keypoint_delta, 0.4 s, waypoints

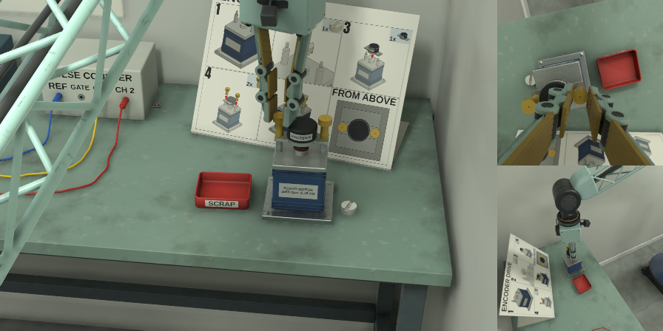R 55 713 1233, 0 100 0, -90 0 44, 23. Base. Camera 909, 0 56 83, 100 0 0

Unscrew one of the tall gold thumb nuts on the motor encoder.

R500500500482500524519500478 B500499500
